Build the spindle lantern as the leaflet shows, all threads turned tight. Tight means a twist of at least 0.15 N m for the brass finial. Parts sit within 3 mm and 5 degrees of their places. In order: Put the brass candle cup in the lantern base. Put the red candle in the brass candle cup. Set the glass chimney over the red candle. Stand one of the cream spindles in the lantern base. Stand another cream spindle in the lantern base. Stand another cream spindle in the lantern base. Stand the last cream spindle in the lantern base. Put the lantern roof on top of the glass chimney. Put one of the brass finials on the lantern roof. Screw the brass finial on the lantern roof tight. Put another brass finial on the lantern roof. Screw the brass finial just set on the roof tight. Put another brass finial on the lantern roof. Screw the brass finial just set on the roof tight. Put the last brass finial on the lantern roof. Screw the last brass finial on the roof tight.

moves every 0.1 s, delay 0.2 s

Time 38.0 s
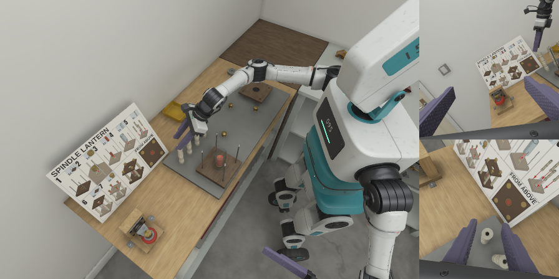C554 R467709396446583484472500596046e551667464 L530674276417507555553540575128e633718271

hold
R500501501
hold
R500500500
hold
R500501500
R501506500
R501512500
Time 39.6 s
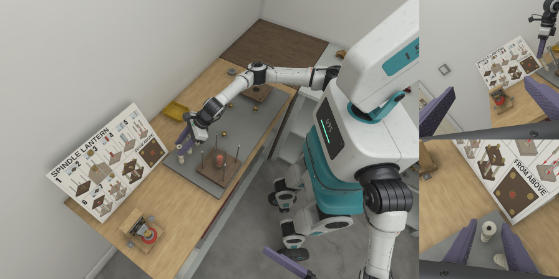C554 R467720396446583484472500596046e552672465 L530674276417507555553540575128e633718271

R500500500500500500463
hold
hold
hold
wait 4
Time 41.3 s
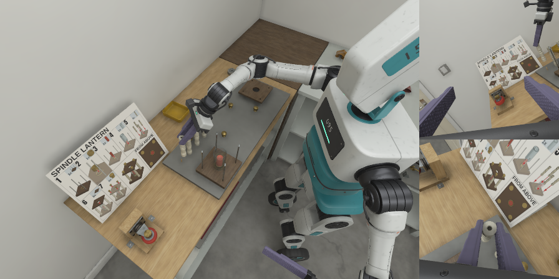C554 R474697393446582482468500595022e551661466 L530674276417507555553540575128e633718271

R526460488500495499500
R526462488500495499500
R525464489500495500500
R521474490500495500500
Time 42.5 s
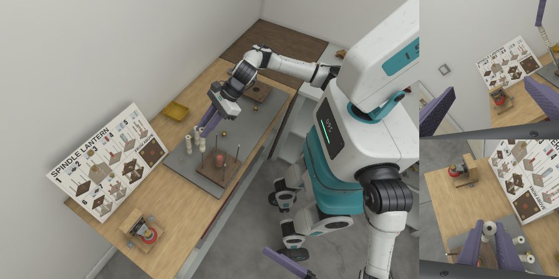C554 R493676385450583475456500590022e551651466 L530674276417507555553540575128e633718271

R499502500
R499504500
R500506500
R500508500
R500509500
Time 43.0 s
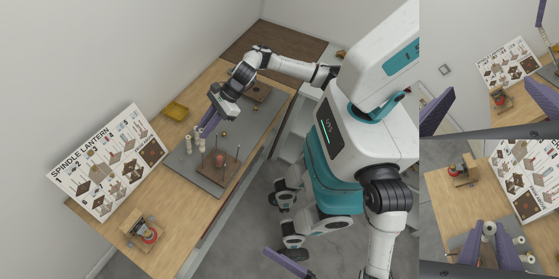C554 R492677385450583475456500590022e551652466 L530674276417507555553540575128e633718271

R500509500
R500508500
R500506500
R500505500
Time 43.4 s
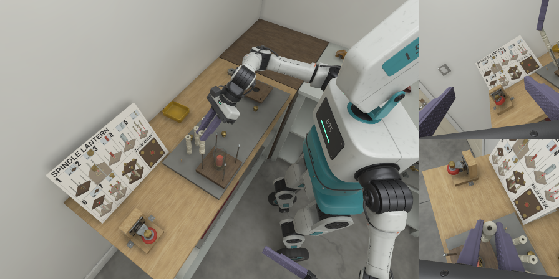C554 R492681384449582475455500590022e551654466 L530674276417507555553540575128e633718271

hold
hold
R499501501
R499497501
R500496501
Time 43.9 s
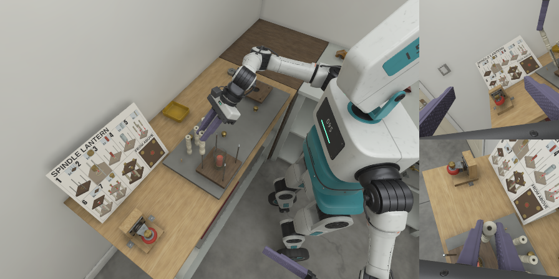C554 R493681384449582475455500589022e551654467 L530674276417507555553540575128e633718271

hold
R500500500
R500503500
R500506500
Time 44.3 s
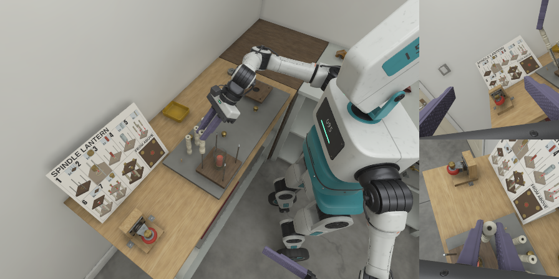C554 R492680385449583475455500590022e551654466 L530674276417507555553540575128e633718271

R500506500
R500505500
hold
hold
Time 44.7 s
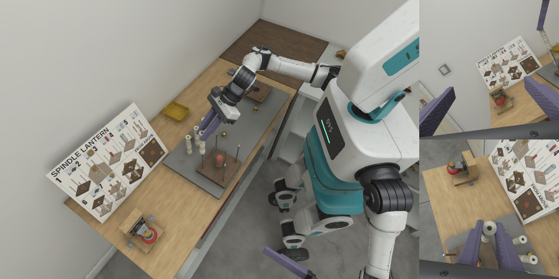C554 R493681385449582475455500590022e551654467 L531674276417507555553540575128e633718271

R499501500
R499497500
R499496500
hold
R500500500
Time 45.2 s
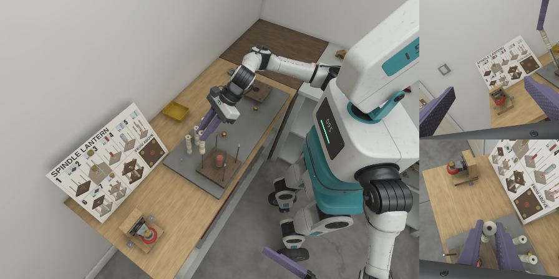C554 R492680385450583475456500590022e551654466 L530674276417507555553540575128e633718271

R500503500
R500506500
R500506500
R500504500
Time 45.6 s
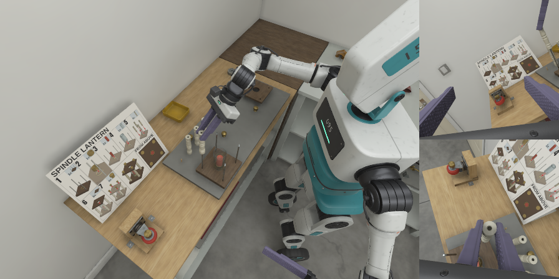C554 R492681385450583475455500590022e551654466 L530674276417507555553540575128e633718271

hold
hold
hold
R500510500
R500522500
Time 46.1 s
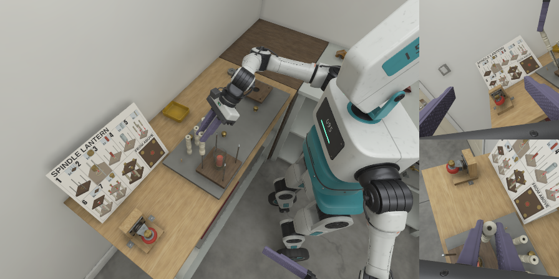C554 R492682385450583475455500590022e551655467 L530674276417507555553540575128e633718271

R500534500
R500541500
R500545500
R500544500
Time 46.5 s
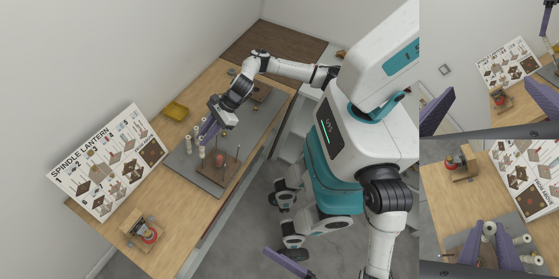C554 R492693385450583475456500590022e552662469 L530674276417507555553540575128e633718271

R500537500
R501529500500500501500
R501519500
R500511500
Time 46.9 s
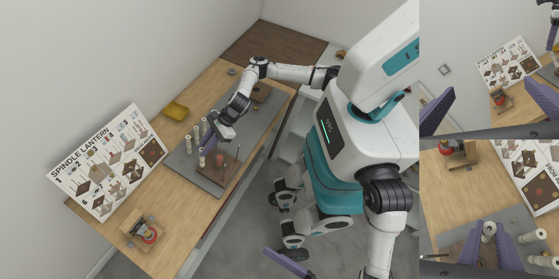C554 R492711385449583475456500590022e554671470 L530674276417507555553540575128e633718271

hold
R500501500
hold
hold
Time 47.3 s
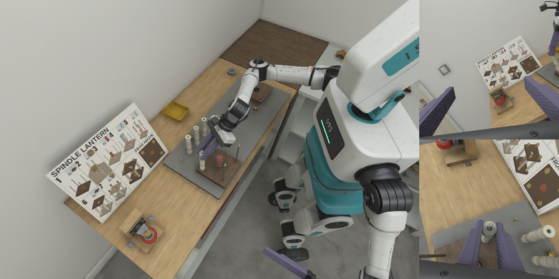C554 R492715385449582475456500590022e554672471 L530674276417507555553540575128e633718271

R500501500500500499517
hold
hold
hold
hold
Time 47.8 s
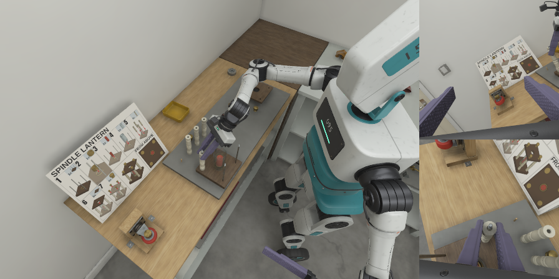C554 R492715385449582475456500590038e554672471 L530674276417507555553540575128e633718271

hold
R500495500
R500488500
R500478501
R499469503
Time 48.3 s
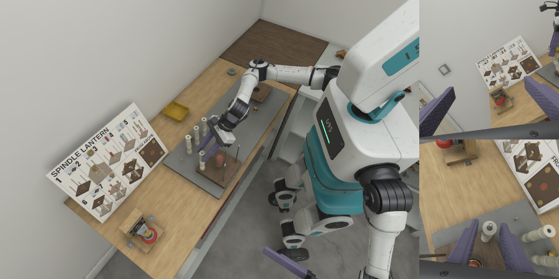C554 R492714385449583475456500590039e554671470 L530674276417507555553540575128e633718271

R497467511500502500500
R495474524500503500500
R493484536500504499506e509489521
R490492544500506499500
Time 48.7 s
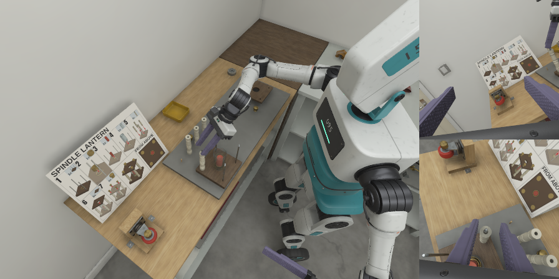C554 R492701388449582476457500590039e554665473 L530674275417507555553540575128e633718271

R489500547501506499500
R490507547501506499500
R491513542500506500500
R492520535500506500500
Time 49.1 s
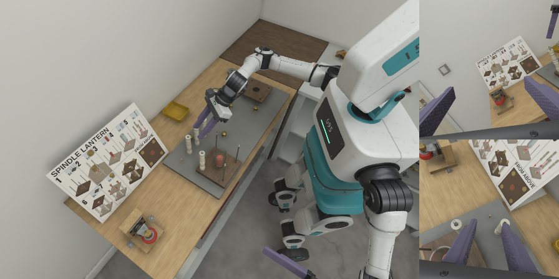C554 R488699408448583480465500594045e561664484 L530674276417507555553540575128e633718271

R494522525501504500500
R497518514501502500500
R499510505
R500504501
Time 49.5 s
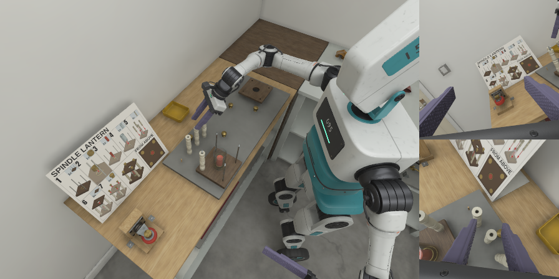C554 R485707421447583484471500596045e566668490 L530674276417507555553540575128e633718271

R500501500
hold
hold
R500506500
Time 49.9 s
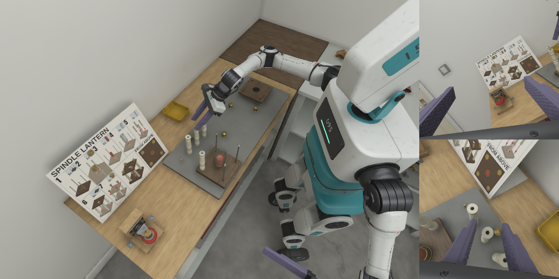C554 R485709422447583485472500596045e566668490 L530674276417507555553540575128e633718271

R500512500
R500519500
R500523500
R500521500
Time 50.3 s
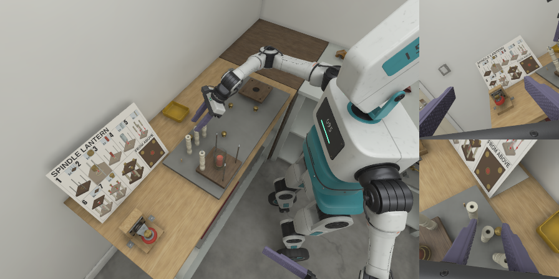C554 R485714422447583485472500596045e567670490 L530674276417507555553540575128e633718271

R500514500
R500508500
hold
hold
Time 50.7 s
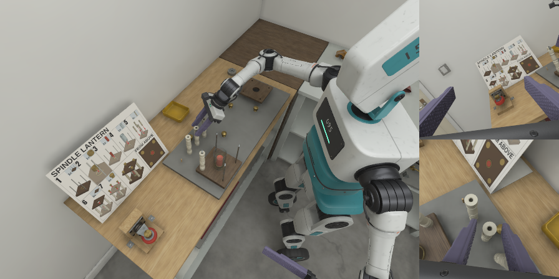C554 R485720422447583485472500596045e567673491 L530674276417507555553540575128e633718271

hold
R500500500500500500463
hold
hold
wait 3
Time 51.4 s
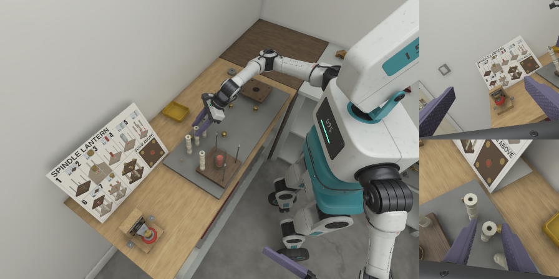C554 R485721422447583485472500596023e567673491 L530674276417507555553540575128e633718271

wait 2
R500496500
R500488500
R501477499
R503465498e496482500
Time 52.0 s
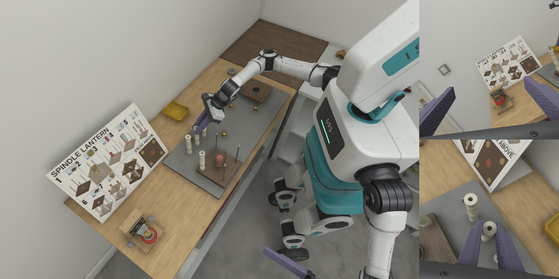C554 R485719422447583485472500596023e567672491 L530674276417507555553540575128e633718271

R509459495
R515457491
R519458488
R522459486500500499500
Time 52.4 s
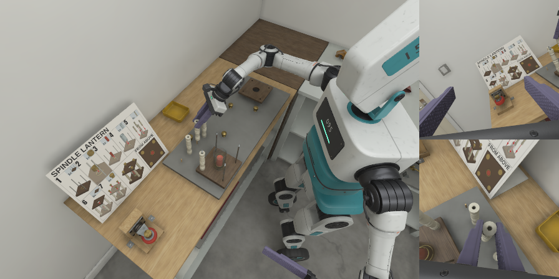C554 R487704421447583485472500596023e565665490 L530674276417507555553540575128e633718271

R524460485
R524459485
R523461485
R522464486
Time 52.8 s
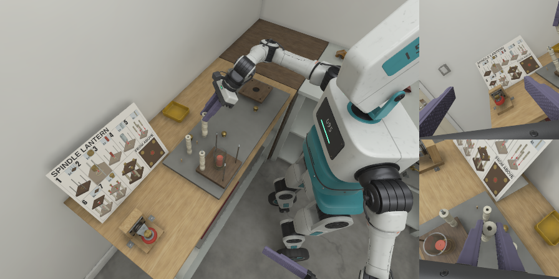C554 R497685414447583485472500596022e562656487 L530674276417507555553540575128e633718271

R519475488
R514490492
R508503496
R503510498
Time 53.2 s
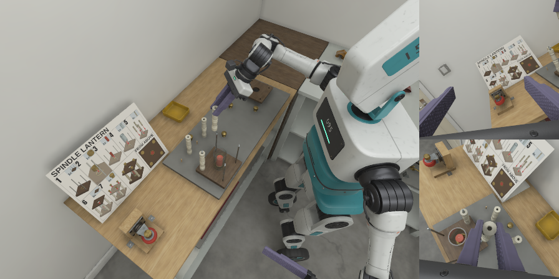C554 R506672408447584485472500596022e560650483 L530674276417507555553540575128e633718271

R500510499
hold
R500501500
hold
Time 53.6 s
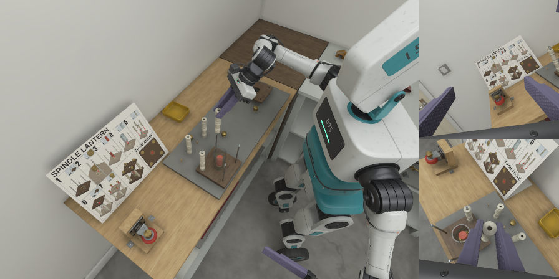C554 R508675408447584485472500596022e560652484 L530674276417507555553540575128e633718271

hold
R500502500
R499504500
R499506500
R500508501
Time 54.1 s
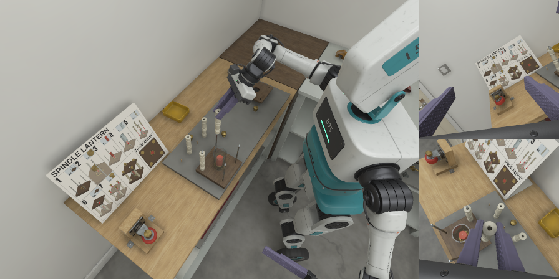C554 R508676407447584485472500596022e560652484 L530674276417507555553540575128e633718271

R500509501
R500509500
R500508499
R500506499
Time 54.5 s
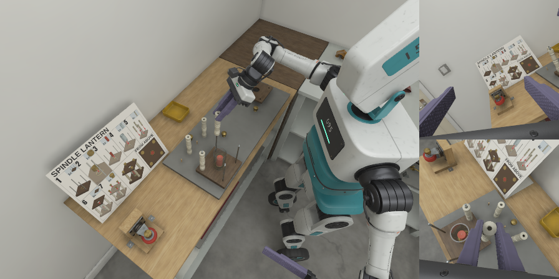C554 R507680408447584485472500596022e561654485 L530674276417507555553540575128e633718271

R500505500
hold
hold
R500501500
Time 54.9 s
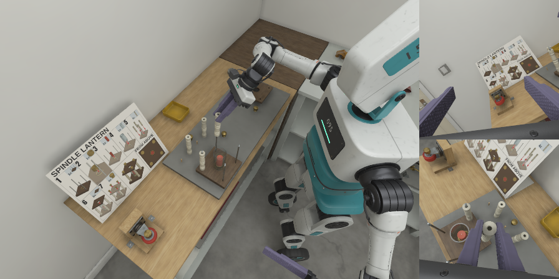C554 R508681408447583484472500596022e561655485 L531674276417507555553540575128e633718271

R500497500
R500496500
hold
R500500500
R500503500
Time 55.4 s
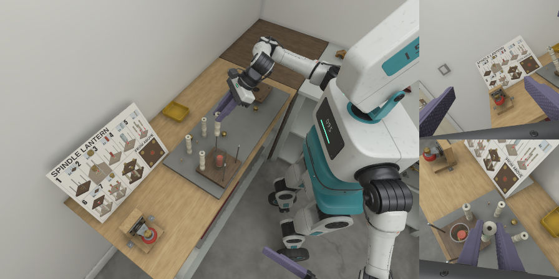C554 R507680408447584485472500596022e561654484 L530674276417507555553540575128e633718271

R500505500
R500506500
hold
hold
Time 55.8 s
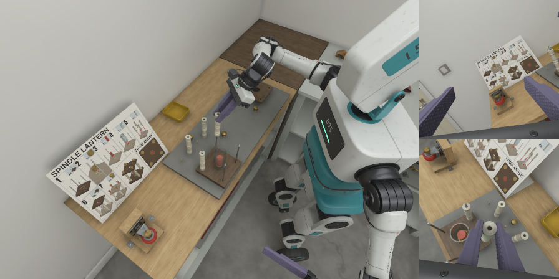C554 R507681408447583485472500596022e561655485 L530674276417507555553540575128e633718271

hold
R499501500
R499497500
R499496500
R500497499
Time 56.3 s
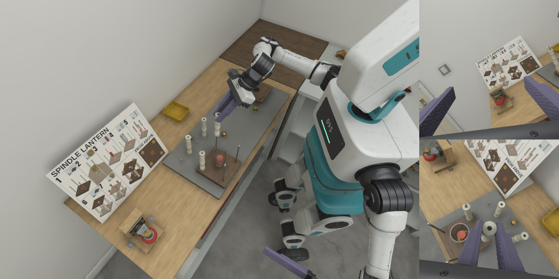C554 R507681408447584485472500596022e561654485 L530674276417507555553540575128e633718271

R500500499
R500503500
R500506500
R500506500
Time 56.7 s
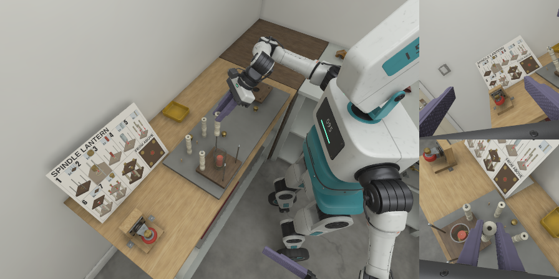C554 R507680407447584485472500596022e560654484 L530674276417507555553540575128e633718271

R500505500
hold
hold
R499501500
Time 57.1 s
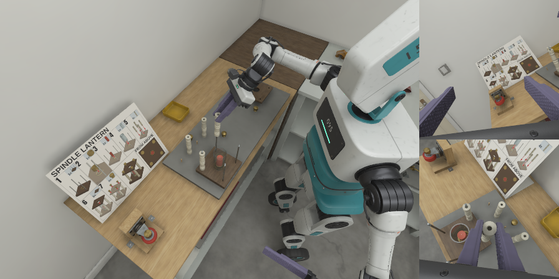C554 R507681407447583485472500596022e561655485 L531674276417507555553540575128e633718271

R500497500
R501496500
R502497501
R502500501
R501503500
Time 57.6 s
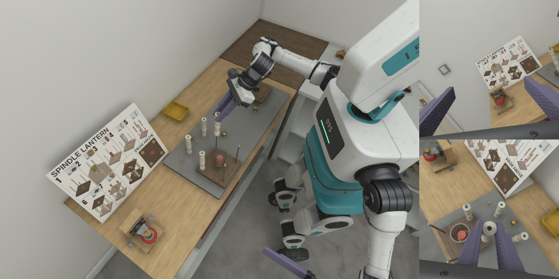C554 R507680408447583485472500596022e561654484 L530674276417507555553540575128e633718271

R501506500
R501507500
hold
R500505500
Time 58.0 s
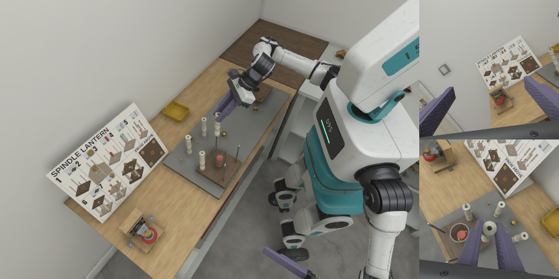C554 R508681408446583485472500596022e561655485 L530674276417507555553540575128e633718271

hold
hold
R500501500
R500497500
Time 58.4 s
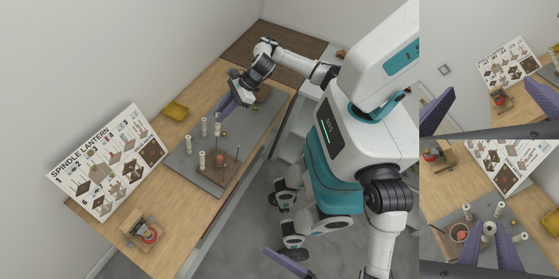C554 R508681408446583484472500596022e561655485 L531674276417507555553540575128e633718271

R500496500
R499496501
R499500501
R500503501
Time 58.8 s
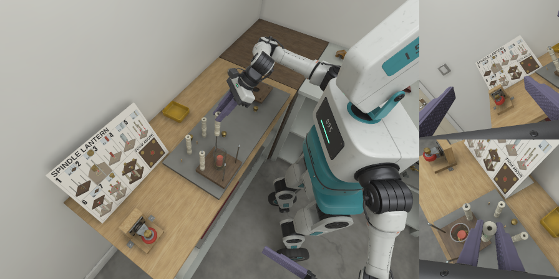C554 R507680408447584485472500596022e561654484 L530674276417507555553540575128e633718271

R500506500
R500506500
R500505500
hold
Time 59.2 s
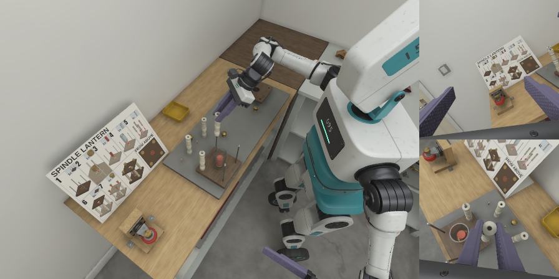C554 R507681408447583484472500596022e561655485 L531674276417507555553540575128e633718271

hold
R500501500
R500497500
R500496499
R501497498
R501500498
